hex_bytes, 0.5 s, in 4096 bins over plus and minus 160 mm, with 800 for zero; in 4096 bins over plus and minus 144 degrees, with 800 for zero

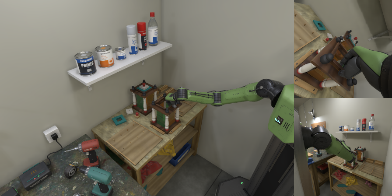R 143 841 1066, 20 93 30, -71 -8 70, 9, tips 15 34 125, 24 58 126, 6 58 125, -10 41 62. Base. Camera 1067, -3 58 81, 100 5 0

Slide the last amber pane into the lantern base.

78081D69A800800800FFF800800800800800800800800800800800800800800800
